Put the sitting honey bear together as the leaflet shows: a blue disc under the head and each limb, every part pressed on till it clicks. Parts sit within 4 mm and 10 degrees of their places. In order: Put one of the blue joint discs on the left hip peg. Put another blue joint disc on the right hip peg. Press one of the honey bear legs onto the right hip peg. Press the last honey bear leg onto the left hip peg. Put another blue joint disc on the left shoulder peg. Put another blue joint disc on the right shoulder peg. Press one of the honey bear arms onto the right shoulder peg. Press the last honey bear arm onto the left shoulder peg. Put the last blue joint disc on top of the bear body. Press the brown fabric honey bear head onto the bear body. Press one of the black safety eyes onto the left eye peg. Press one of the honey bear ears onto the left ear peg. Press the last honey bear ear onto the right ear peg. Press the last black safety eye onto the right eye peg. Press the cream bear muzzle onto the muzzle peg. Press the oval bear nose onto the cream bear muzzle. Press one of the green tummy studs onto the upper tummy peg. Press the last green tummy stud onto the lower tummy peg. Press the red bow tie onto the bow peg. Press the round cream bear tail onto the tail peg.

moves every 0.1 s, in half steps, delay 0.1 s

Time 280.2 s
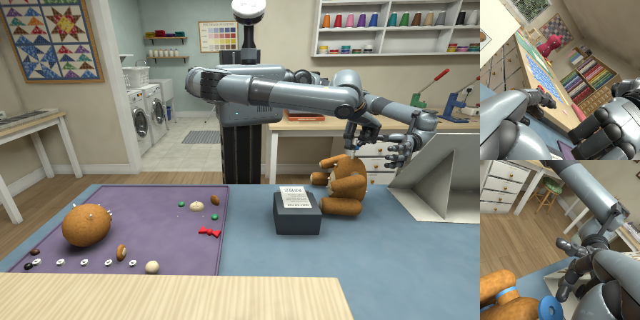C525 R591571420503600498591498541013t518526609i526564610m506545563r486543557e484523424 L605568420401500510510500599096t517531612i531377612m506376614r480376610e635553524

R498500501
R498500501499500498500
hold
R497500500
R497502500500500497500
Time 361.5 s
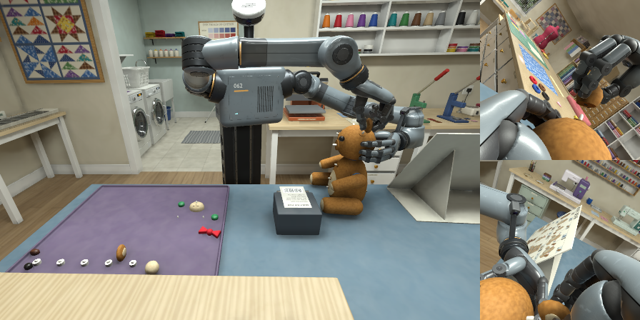C525 R588548406510598514598492483010t517533623i525561625m506558624r486543556e473504424 L592566419401501515515498599096t516520619i528407626m506402626r483408622e632561525

Li500529499m499515500r497506500
R498502501500498500500 Li500529499m499515500r497506500
Li500529499m499515500r497505500
R498502501 Li500529499m499515500r497504500
R497500503500498500500 Li500529499m499515500r497504500
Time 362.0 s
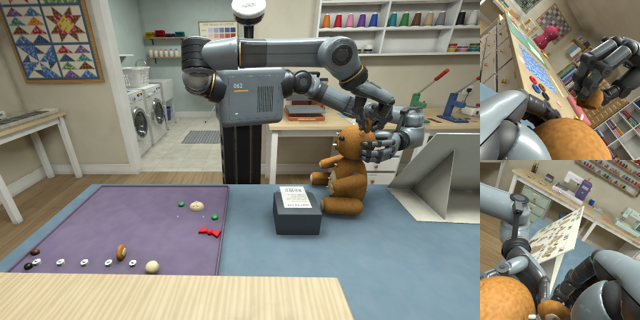C525 R588549406510598514599492485010t517533623i525561625m506558624r486543556e472504424 L592566419401501515515498599096t516520619i528407626m506402626r483408622e632561525

Li500529499m499515500r497504500
Li500529499m499515500r497504500
R498502501500498500500 Li500529499m499515500r497504500
Li500529499m499515500r497503501
R498502501 Li500529499m499515500r497503501
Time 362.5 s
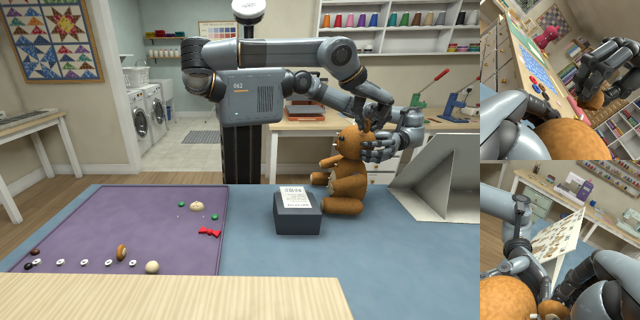C525 R587549406510598515599492487010t517533623i525561625m506558624r486543556e472505424 L592566420401501515515498599096t516520619i528407626m506402626r483408621e632561525

R497502503500498500500 Li500529499m499515500r497505500
Li500529499m499515500r497506500
R498500501501498502500 Li500529499m499515500r497506500
R498502501 Li500529499m499515500r497504500
R500504503 Li500529499m499515500r497504500
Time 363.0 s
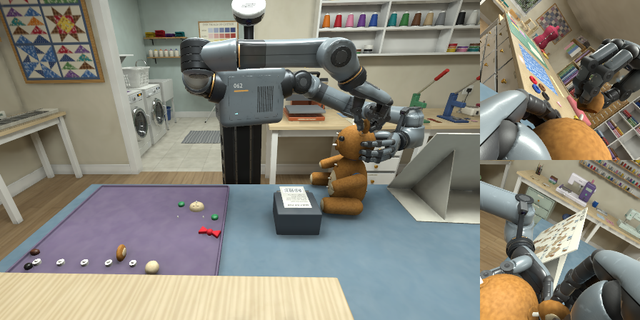C525 R587549407509598515599493488010t517533623i525561625m506558624r486543556e472505424 L592566419401501515515498599096t516520619i528407626m506402626r483408622e632561525

R501506502 Li500529499m499515500r497504500
Li500529499m499515500r497504500
R500504500 Li500529499m499515500r497504500
R500504500m500486493 Li500529499m499515500r497504500
R503506500 Li500529499m499515500r497503501
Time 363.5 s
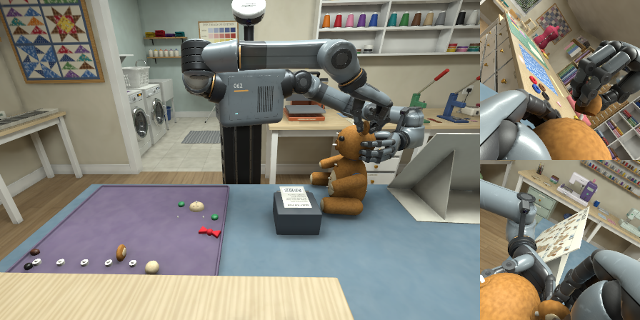C525 R587551407509598515599493488010t517533623i525561625m506558624r486543556e472506424 L592566420401501515515498599096t516520619i528407626m506402626r483408621e632561525

Li500529499m499515500r497503501
R501504502 Li500529499m499515500r497505500
R500504503 Li500529499m499515500r497506500
R498504504 Li500529499m499515500r497506500
R500506506 Li500529499m499515500r497504500
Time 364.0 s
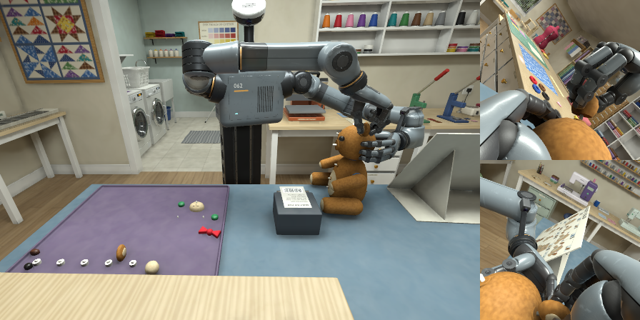C525 R588552407509598515599493488010t517533623i525561625m506558624r486543556e473506424 L592566420401501515515498599096t516520619i528407626m506402626r483408622e632561525

R501508507t505533485i498478490 Li500529499m499515500r497504500
R501508507t506535483i498476489m500484492 Li500529499m499515500r497504500
R500504503t505532486i498478490m500486493 Li500529499m499515500r497504500
R498502501t505533485 Li500529499m499515500r497504500
Rt506537481i498476488m500483491e498496501 Li500529499m499515500r497503500
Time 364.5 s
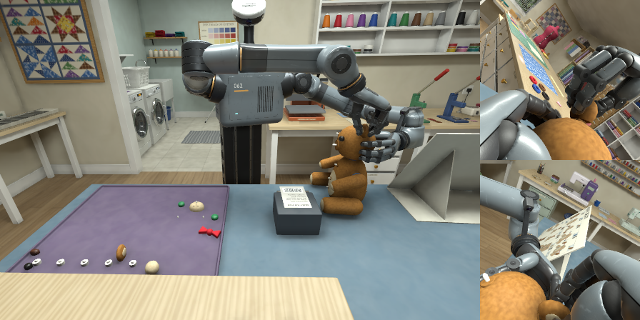C525 R588553409509598515599493488009t517533623i525561625m506558624r486543556e472506424 L592566420401501515515498599096t516520619i528407626m506402626r483408622e632561525

Rt507541478i498473487m500481490 Li500529499m499515500r497503501
Rt508544475i498472486m500480488 Li500529499m499515500r497503501
Li500529499m499515500r497505501
R500506506 Li500529499m499515500r497506500
R501512510 Li500529499m499515500r497505500
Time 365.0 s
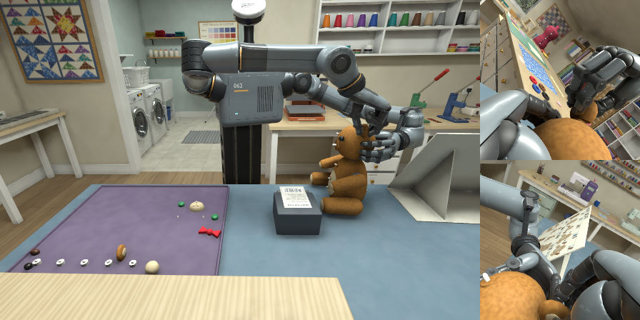C525 R588553409509598515599493488009t517534623i525560625m506557624r486543556e472506424 L592566420401501515515498599096t516520619i528407626m506402626r483408622e632561525

R500516513 Li500529499m499515499r497505500
R502518514 Li500529499m499515499r497506500
Li500528499m499515500r497505500
R502518512 Lt501464507i500528499m499515500r497504500
Li500528499m499515500r497503500
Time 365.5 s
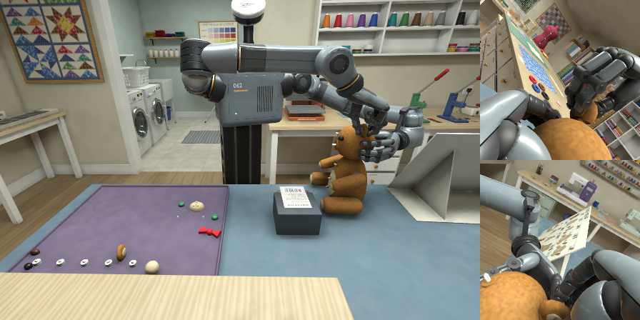C525 R588553410510598515599492488009t516534623i525560625m506558624r486543556e472506424 L592565420401501515515498599096t517520619i528407626m506402626r483408622e632561525

R502518512501498502500 Li500528499m499515500r497503500
Rt508544474i498475489m500479488 Li500528499m499515500r497504500
Li500528499m499515500r497504500
R502500499500500500500 Li500528499m499515500r497503500
R500500497 Li500528499m499515500r497502500
R500502497501498502500 Li500529499m499515500r497503500
Li500529499m499515499r497503501
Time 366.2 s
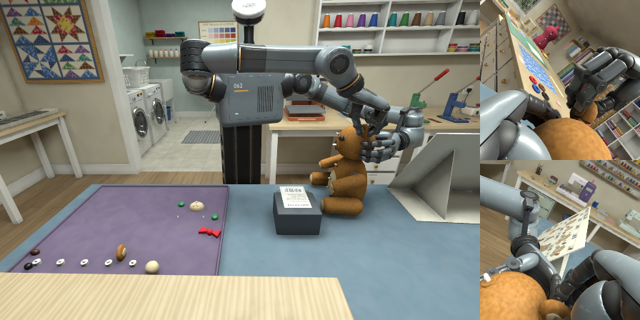C525 R588553409510598515599492488009t516534623i525561625m506558624r486543556e472506424 L592566420401501515515498599096t517520619i528407626m506402626r483408621e632562525

Li500529499m499515499r497504501
Li500529499m499515500r497505500
Li500529499m499515500r497505500
Rt506540478i498476489m500480488 Li500529499m499515500r497506500
Rt502520493i499489497m500491496 Li500529499m499515500r497504500
Rt500499500i500501500m500500501 Li500529499m499515500r497504500
Rm500501500 Li500529499m499515500r497504500
R500502500t500499500i500501500m500501500 Li500529499m499515500r497504500
Rt500499500i500502500m500502499 Li500529499m499515500r497504500
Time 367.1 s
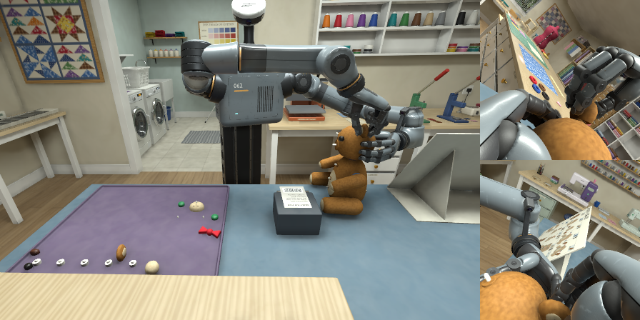C525 R588553409509598515599493488013t516532623i525563625m506560625r486543556e472506424 L592566420401501515515498599096t517520619i528407626m506402626r483408622e632561525

Rt500497499i500504499m500503499 Li500529499m499515500r497503500
Rt500493500i501507499m500509499r500498504 Li500529499m499515500r497503500
Rt501494500i500504499m500507500r500497506 Li500529499m499515500r497503500
Rr500498507 Li500529499m499515500r497504501
R499498498i500499500r500499506 Li500529499m499515500r497503501
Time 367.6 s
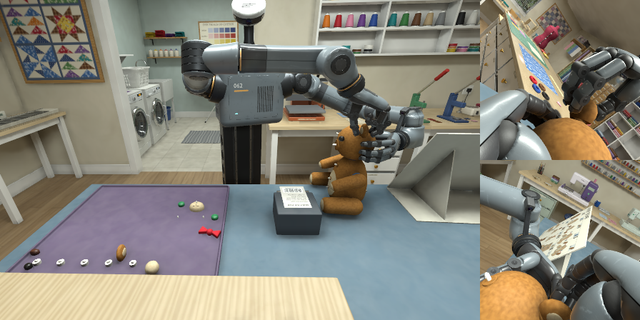C525 R588554409509598515599493488026t517526623i526569624m506568624r487540561e472506424 L592566420401501515515498599096t517520619i528407626m506402626r483408622e632561525

R497480490r500500504 Li500529499m499515500r497504500
R495456478r500500503 Li500529499m499515500r497505500
R473446465502516496500 Li500529499m499515500r497505500
R443452454501536492500t500501500e429458506 Li500529499m499515500r497505500
R412470449501552489500e395448513 Li500529499m499515499r497505500
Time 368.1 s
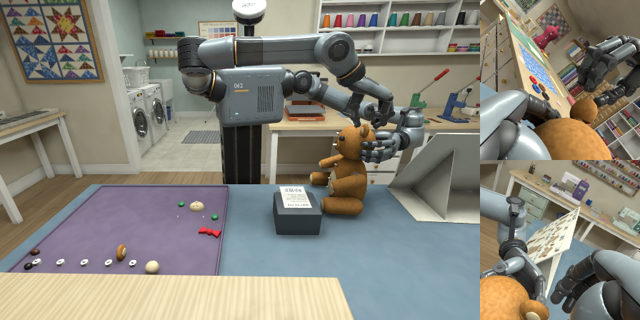C525 R584545403512598515598491480027t517525623i525568624m506568624r487540566e470504424 L592566420401501515515498599096t517520619i528407626m506402626r483408622e632561525

R392496450502560487500e379452524 Li500529499m499515499r497504500
R383516455503562485500 Li500529499m499515500r497503500
R384524459504558486500 Li500529499m499515500r497503500
R384528462504556486500 Li500529499m499515500r497504500
R382530463504556486500 Li500529499m499515500r497504500
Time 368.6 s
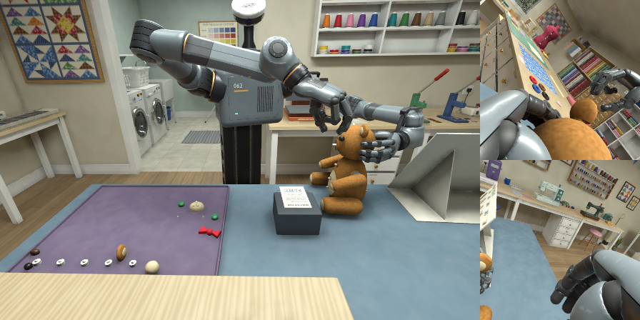C525 R554546390530595504570481431026t517526623i525568624m506568624r487540566e439494431 L592566420401501515515498599096t517520619i528407626m506402626r483408622e632561525

R381534465504556489500 Li500529499m499515500r497503500
R382536466504554489500e420534536 Li500529499m499515500r497503500
R383538468502554487500e430530541 Li500529499m499515500r497503501
R385538469502554490500 Lt500464507i500528499m499515500r497503501
R383538471502552490500 Li500529499m499515500r497505500
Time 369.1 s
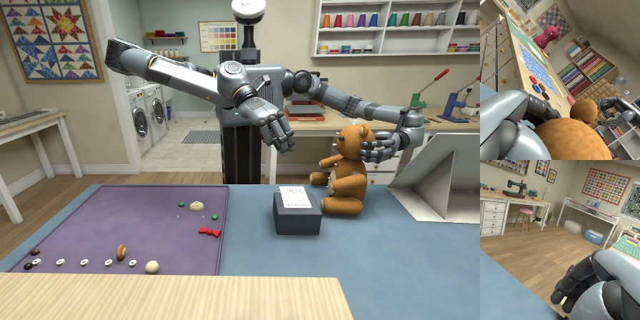C525 R522555381540591487524477406026t517526623i525568624m506568624r487540566e414503441 L592566420401501515515498599096t517520619i528407626m506402626r483408622e632561525

R382540472504552489500 Li500529499m499515500r497506500
R383542473504554489500 Li500529499m499515500r497506500
R384542475502552490500 Li500528499m499515500r497504500
R384544478502552490500 Li500528499m499515500r497504500
R384546481502552490500 Li500529499m499515500r497504500
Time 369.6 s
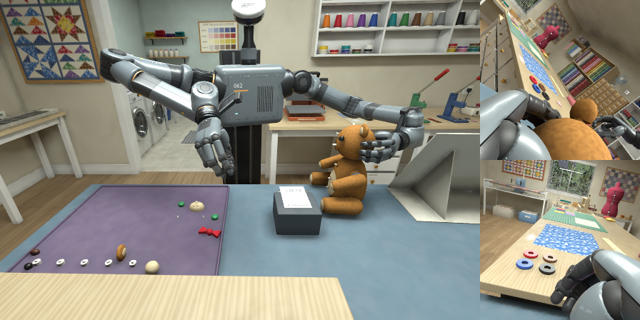C525 R489566375539587470473479406026t517526623i525568624m506568624r487540566e400510454 L592566420401501515515498599096t516520619i528407626m506402626r483408622e632561525

R384548481502554490500 Li500529499m499515500r497504500
R385548482502552490500e490498522 Li500529499m499515500r497504500
R385548485502554487500e491500518 Li500528499m499515500r497504500
R387548488502554487500 Li500528499m499515500r497503500
R389554489504554489500 Li500528499m499515500r497503500
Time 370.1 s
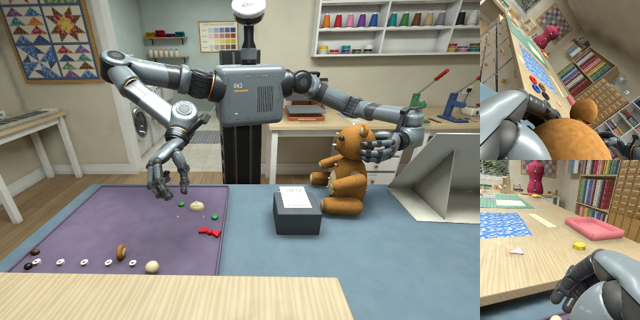C525 R457579370529584454429486431026t517526623i525568624m506568624r487540566e395511462 L592566420401501515515498599096t516520619i528407626m506402626r483408622e632561525

R390556488504556489500 Li500529499m499515499r497503501
R394562490502558487500 Li500529499m499515499r497504501
R401564492502558487500 Li500528499m499515500r497505501
R427554494504546492500 Li500528499m499515500r497506500
R459542495502530496500e503530482 Li500528499m499515500r497505500
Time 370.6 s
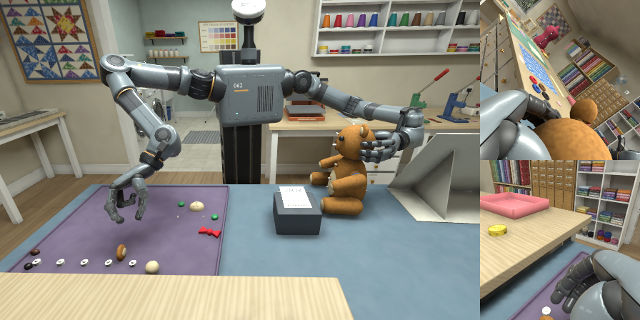C525 R428595368511583445403498477026t517526623i525568624m506568624r487540566e395515461 L592566420401501515515498599096t516520619i528407626m506402626r483408622e632561525

R477532498500520497500e495546494 Li500529499m499515500r497505500
R484522500500512497500e496536498 Li500529499m499515500r497506500
Re497514503 Li500529499m499515500r497506500
Li500528499m499515500r497505500
Li500529499m499515500r497504500
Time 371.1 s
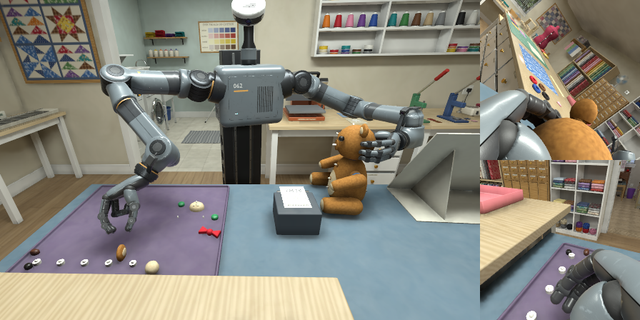C525 R423601367506583444401500490026t517526623i525568624m506568624r487540566e395522459 L592566420401501515515498599096t516520619i528407626m506402626r483408622e632561525

Li500529499m499515500r497504500
Li500528499m499515500r497504500
Li500528499m499515500r497504500
R500500503 Li500528499m499515500r497504500
Li500529499m499515500r497504500
Li500529499m499515500r497503500
Li500529499m499515500r497503500
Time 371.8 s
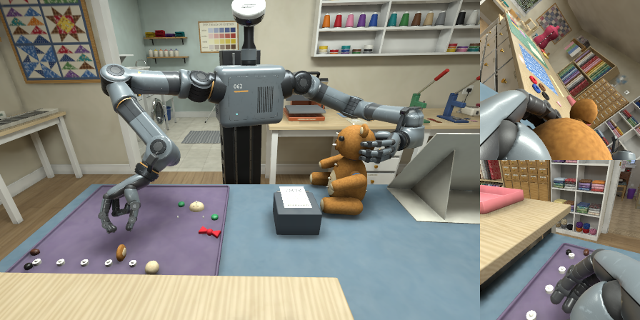C525 R423601368506583444401500489026t517526623i525568624m506568624r487540566e395522459 L592566420401501515515498599096t516520619i528407626m506402626r483408622e632562525

Li500528499m499515500r497503500
R500508494t500499500 Li500528499m499515500r497504501
R500524484501502502500 Li500528499m499515500r497503501
R501538476 Li500529499m499515500r497505500
R502544472 Li500529499m499515499r497506500
R502538475 Li500528499m499515499r497506500
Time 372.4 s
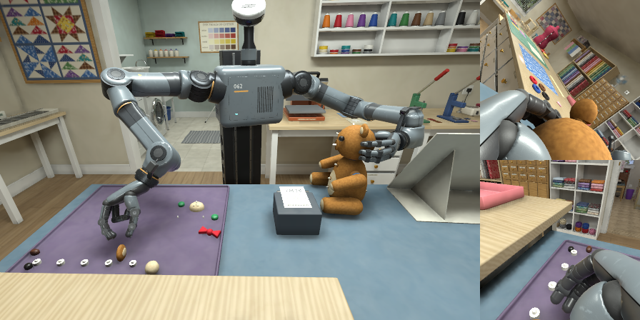C525 R423605365505583445400500490027t517525623i525568624m506568624r487540566e396526456 L592566420401501515515498599096t516520619i528407626m506402626r483408622e632562525

R503526482 Li500528499m499515500r497504500
R502516490e504520492 Li500528499m499515500r497504500
R502508496 Li500529499m499515500r497504500
Li500528499m499515500r497504500
Li500528499m499515500r497504500
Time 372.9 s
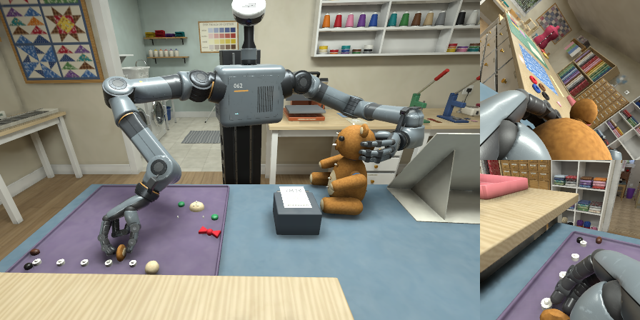C525 R424612360505583445400500490027t517525623i525568624m506568624r487540566e398531452 L592566420401501515515498599096t516520619i528407626m506402626r483408622e632561525

Li500528499m499515500r497504500
Li500529499m499515500r497503500
Li500529499m499515500r497503501
R499498498 Li500528499m499515500r497503501
Li500528499m499515500r497505500
Li500528499m499515500r497506500
Li500529499m499515500r497506500
Li500529499m499515500r497504500
Ri500499500m500499500 Lt501464507i500529499m499515500r497504500
R501500502t500504500i500496500m500495500 Li500528499m499515500r497504500
R501502502 Li500528499m499515500r497504500
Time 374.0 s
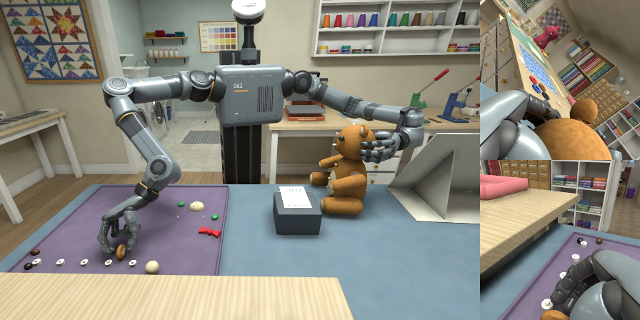C525 R423612360505583445400500490027t517525623i525568624m506568624r487540566e398531452 L592566420401501515515498599096t516520619i528407626m506402626r483408622e632561525

Ri500496500m500495500 Li500529499m499515500r497504500
Rt500503500i500496500m500495500 Li500529499m499515500r497504500
Ri500496500m500495500 Li500529499m499515500r497503500
Rt500503500i500496500m500495500 Li500528499m499515500r497503500
Rt500498500i500496500m500501500 Li500528499m499515500r497503501
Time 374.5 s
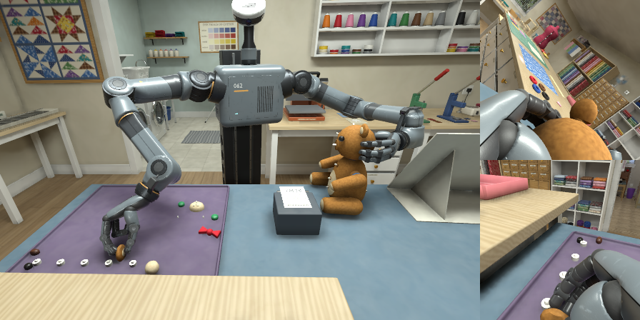C525 R424612360505583445400500490015t517530623i525562624m506561625r487540566e398531452 L592566420401501515515498599096t516520619i528407626m506402626r483408621e632561525

Ri500496500m500501500 Li500529499m499515500r497503501
R500500500i500495500 Li500529499m499515500r497505501
Rt500505499i500498499m500497499 Li500528499m499515500r497506500
Rt502524493i499490496m500488495r500500498 Li500528499m499515500r497505500
Rt504536485i499485492m500483491r500500497 Li500529499m499515500r497505500
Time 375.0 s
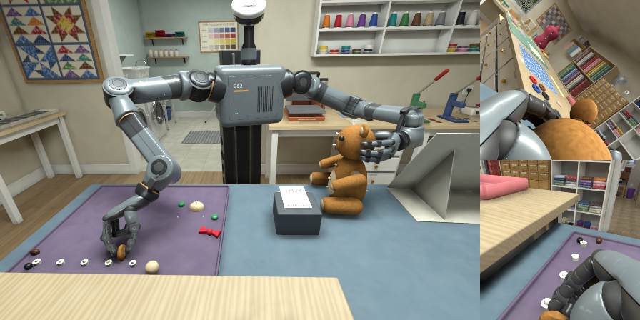C525 R424612360505583445400500490015t517527623i524557625m506561625r487540566e398531452 L592566420401501515515498599096t516520619i528407626m506402626r483408622e632561525

R500498500t504533486i499484493 Li500529499m499515499r497506500
R504478502500496500500t504532486i499483493m500483492r500500497 Li500529499m499515499r497506500
R513452502500492503500r500500497 Li500529499m499515500r497505500
R542436506499478508500 Li500529499m499515500r497504500
R578432512500460516500i499483492m500483491r500500497 Li500529499m499515500r497504500
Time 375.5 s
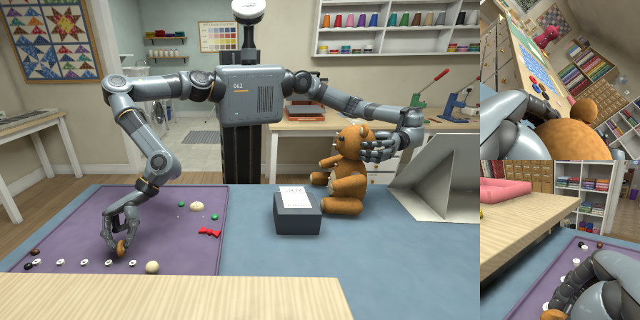C525 R425607361506583445401499487009t517532623i524557624m506559624r487540562e397529453 L592566420401501515515498599096t517520619i528407626m506402626r483408622e632561525

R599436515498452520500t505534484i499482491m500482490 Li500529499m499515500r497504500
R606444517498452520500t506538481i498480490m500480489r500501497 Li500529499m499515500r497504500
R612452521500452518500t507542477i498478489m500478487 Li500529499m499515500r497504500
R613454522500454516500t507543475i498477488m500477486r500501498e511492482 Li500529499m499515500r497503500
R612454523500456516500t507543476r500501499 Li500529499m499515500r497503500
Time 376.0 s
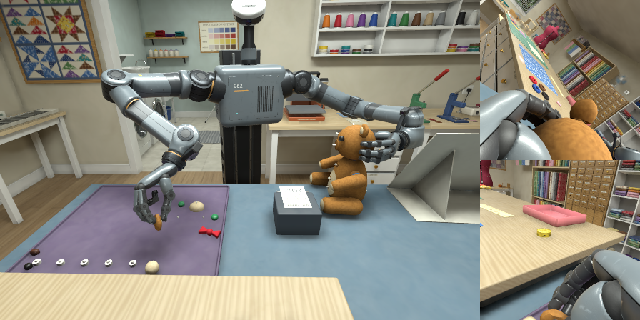C525 R452590365515585449417483448009t517532623i524557624m506558624r487541558e397526453 L592566420401501515515498599096t517520619i528407626m506402626r483408622e632561525

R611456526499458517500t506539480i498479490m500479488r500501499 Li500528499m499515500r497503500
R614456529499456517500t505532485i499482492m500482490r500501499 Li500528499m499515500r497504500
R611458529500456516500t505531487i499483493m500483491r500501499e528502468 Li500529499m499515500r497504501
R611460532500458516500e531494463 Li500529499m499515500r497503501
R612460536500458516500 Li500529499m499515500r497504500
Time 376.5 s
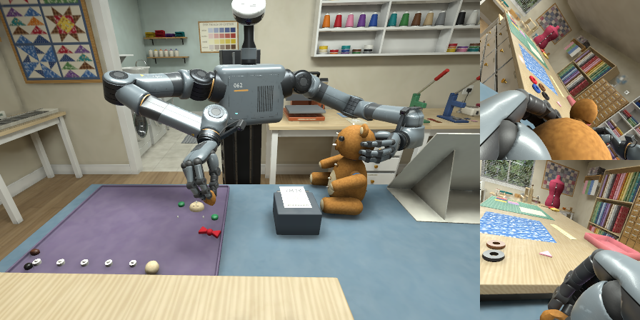C525 R483578372521588456449472419009t517532623i524557624m506558625r486543556e403526445 L592566420401501515515498599096t517520619i528407626m506402626r483408622e632561525

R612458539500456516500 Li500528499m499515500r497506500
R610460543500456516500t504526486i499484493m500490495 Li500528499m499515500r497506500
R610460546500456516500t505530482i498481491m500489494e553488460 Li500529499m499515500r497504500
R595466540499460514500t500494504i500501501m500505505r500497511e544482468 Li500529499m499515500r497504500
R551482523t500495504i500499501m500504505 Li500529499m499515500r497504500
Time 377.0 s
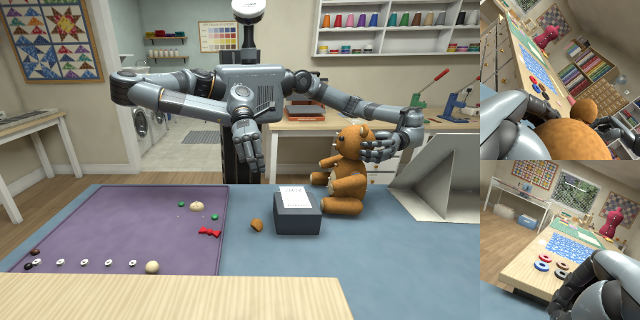C525 R514567383522591466490467406000t517545619i524552623m506547620r486543556e416525434 L592566420401501515515498599096t516520619i528407626m506402626r483408622e632561525

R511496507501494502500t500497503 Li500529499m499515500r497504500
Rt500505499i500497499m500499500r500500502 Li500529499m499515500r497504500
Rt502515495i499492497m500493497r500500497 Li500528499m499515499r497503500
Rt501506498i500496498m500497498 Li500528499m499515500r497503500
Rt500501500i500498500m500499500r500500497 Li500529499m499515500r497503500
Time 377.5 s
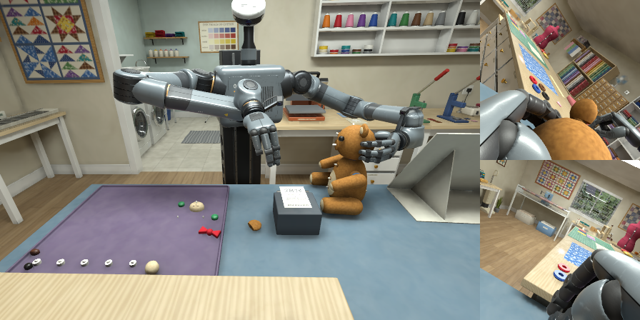C525 R521565386523592468501467406000t517542623i524552625m506550624r487540566e419523432 L592566420401501515515498599096t516520619i528407626m506402626r483408622e632562525

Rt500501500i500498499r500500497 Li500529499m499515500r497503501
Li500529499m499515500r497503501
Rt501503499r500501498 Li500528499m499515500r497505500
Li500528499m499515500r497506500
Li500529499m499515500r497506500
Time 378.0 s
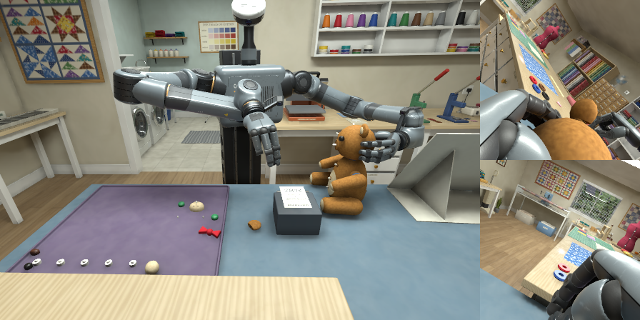C525 R521565386523592468501467406000t517541623i524553624m506550624r487540561e419523432 L592566420401501515515498599096t516520619i528407626m506402626r483408622e632562525

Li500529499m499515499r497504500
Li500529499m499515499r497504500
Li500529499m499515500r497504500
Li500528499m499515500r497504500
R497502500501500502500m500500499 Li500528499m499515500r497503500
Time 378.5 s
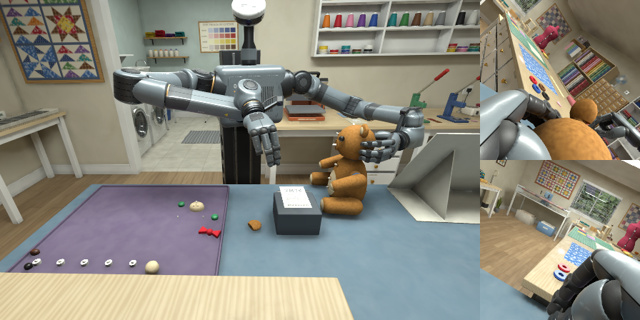C525 R521565386523592468501467406000t517541623i524553624m506550624r487541561e419523432 L592566420401501515515498599096t516520619i528407626m506402626r483408622e632562525

R490512501511502507500t500496500i500504500m500506500r500500502 Li500529499m499515500r497503500
R480528498522506513500t500486501i501514501m500516501r500500504 Li500529499m499515500r497503500
R471560496527508519500t500480501i501516501m500521501r500499505 Li500529499m499515500r497504501
R466592497530506519500t500483500i501516500m500517500 L500500500i500528499m499515500r497504501
R466604497528506518500r500500502e510524494 Li500529499m499515500r497505500
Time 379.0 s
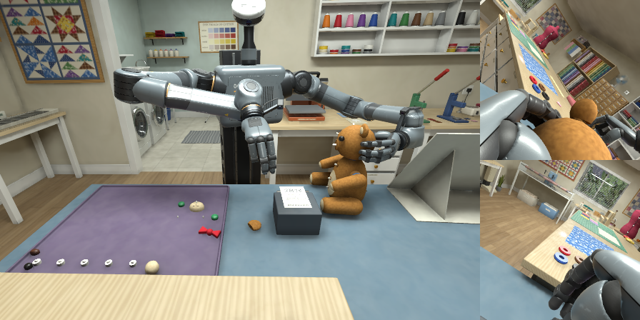C525 R517572386513597480500480402017t517530624i525564625m506564625r487540564e419523432 L592566420401501515515498599096t516520619i528407626m506402626r483408622e632562525

R472600498524506516500e516524491 Li500529499m499515500r497506500
R483578499516504513500e515518490 Li500529499m499515500r497506500
R492554499509502508500 Li500529499m499515500r497504500
R497528500 Li500528499m499515500r497504500
Li500528499m499515500r497504500
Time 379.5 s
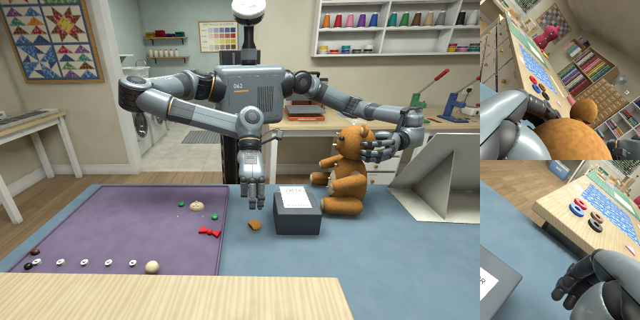C525 R510596387500600500497500400036t517521623i526573625m506573624r487540566e422529429 L592566420401501515515498599096t516520619i528407626m506402626r483408622e632562525

Li500529499m499515500r497504500
Li500529499m499515500r497504500
Li500529499m499515500r497503500
Li500528499m499515500r497503500
Rt500499501i500502501m500499500 Li500528499m499515500r497503501
Rt500491502i501511502m500489494 Li500528499m499515500r497504501
Rt500479501i502522501m500476478 Li500529499m499515500r497505500
Rt500472499i502527499m500473459 Li500529499m499515500r497506500
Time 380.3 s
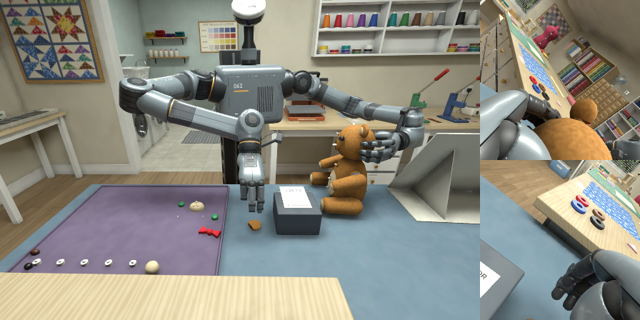C525 R510597387500600500497500400039t517518624i526577626m506570623r487540566e422530429 L592566420401501515515498599096t516520619i528407626m506402626r483408622e632562525

Rt500476497i502521497m500483462 Li500529499m499515500r497506500
Li500529499m499515500r497504500
Rm500500489 Li500529499m499515500r497504500
Rm500500495 Li500529499m499515500r497504500
Ri500499500 Li500528499m499515500r497504500
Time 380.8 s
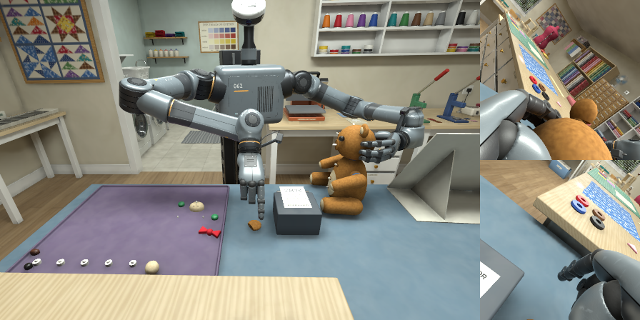C525 R510597387500600500497500400070t517488622i529606624m506544578r487540566e422530429 L592566420401501515515498599096t516520619i528407626m506402626r483408622e632562525

R501494502498494504500t500505501i499494501 Li500528499m499515500r497504500
R504488502498482510500t500511501i499489501 Li500529499m499515500r497504500
R507490505496468520500t500510501i499486501 Li500529499m499515500r497503500
R511500507494458526500t500512500i499487500 Li500529499m499515500r497503500
R514514507492452528500t500513500i499488500 Li500528499m499515500r497503501
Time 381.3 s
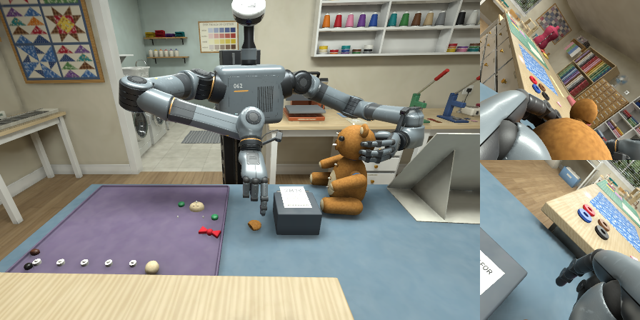C525 R510595387492600497511498401055t517497623i528594625m506544575r487540566e423528429 L592566420401501515515498599096t516520619i528407626m506402626r483408621e632562525

R511526507491450529500t500509501i499494501m500500499 Li500528499m499515500r497503501
R508532506492456525500t501525498i498477497m500500497r500500498e510500494 Li500528499m499515500r497505500
R505532506494470518500t500502500i500499500m500501500r500500501 Li500529499m499515499r497506500
R503522503498482510500t501519497i499483496m500500499r500500499 Li500529499m499515499r497506500
R500510500t500491501i501510501m500500502r500500501 Li500529499m499515500r497504500
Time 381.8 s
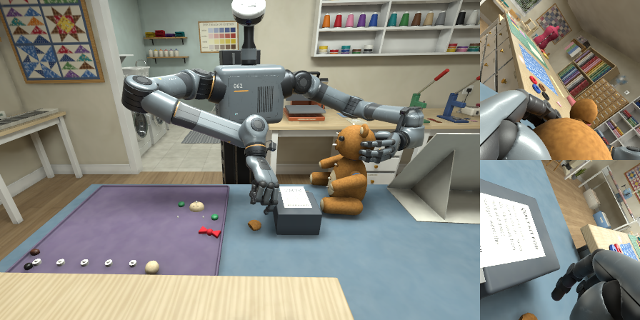C525 R513602388472594483550499413022t517519623i526572624m506544573r487540566e427529427 L592566420401501515515498599096t516520619i528407626m506402626r483408622e632562525

R499502498500500500500t500493500 Li500528499m499515500r497504500
Rm500500501 Li500528499m499515500r497504500
Li500529499m499515500r497504500
Li500529499m499515500r497504500
R496512498 Li500529499m499515500r497503500
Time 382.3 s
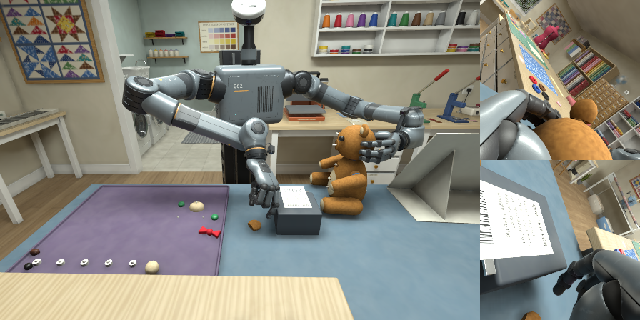C525 R513603388471594482552500415035t517511623i527582625m506544575r487540566e427529427 L592566420401501515515498599096t516520619i528407626m506402626r483408622e632562525

R491534492 Li500528499m499515500r497503500
R487548490 Li500529499m499515500r497503501
R485548489 Li500529499m499515500r497504501
R488540492 Li500528499m499515500r497505500
R492528494 Li500528499m499515500r497506500
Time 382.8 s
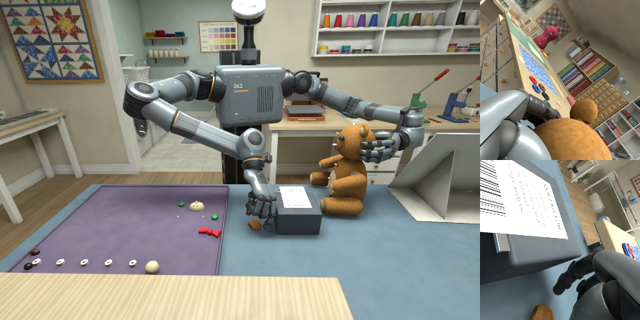C525 R510612386471594482552500415035t517511623i527582625m506544575r487540566e426534427 L592566420401501515515498599096t516520619i528407626m506402626r483408622e632562525

R495516497e500502500 Li500528499m499515500r497506500
Li500529499m499515500r497504500
Li500529499m499515500r497504500
Li500529499m499515500r497504500
Ri500502500 Li500529499m499515500r497504500
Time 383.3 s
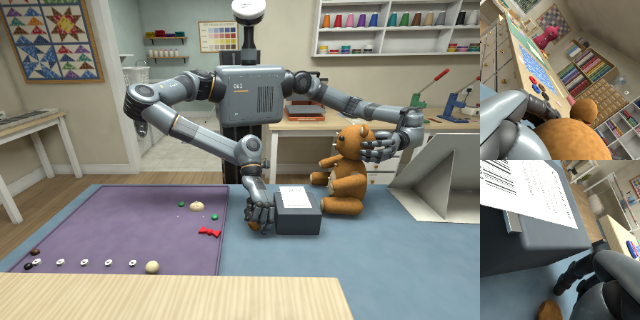C525 R509615386472594481552499415035t517511623i527581625m506544575r487540566e426535428 L592566420401501515515498599096t516520619i528407626m506402626r483408622e632562525

R497504500 Li500529499m499515500r497504500
R499500498 Li500529499m499515500r497504500
R499498498500500500500i500502500 Li500529499m499515500r497503501
Ri500502500 Li500528499m499515500r497503501
Li500528499m499515500r497505500
Ri500499500 Li500528499m499515500r497506500
Ri500499500 Li500529499m499515499r497505500
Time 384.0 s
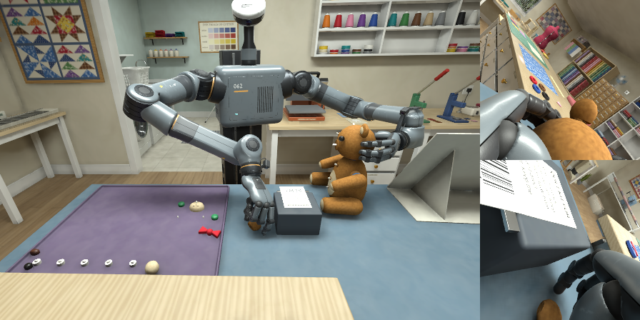C525 R509615385472594481552499415036t517511623i527583625m506544575r487540566e426535428 L592566420401501515515498599096t516520619i528407626m506402626r483408622e632562525

Rt500505500i500495500 Li500529499m499515499r497504500
Ri500495500 Li500529499m499515500r497504500
Ri500495500 Li500528499m499515500r497504500
Rt500503500i500495500 Li500528499m499515500r497504500
Rt500503500i500495500 Li500528499m499515500r497504500
Rt500503500i500495500 Li500529499m499515500r497504500
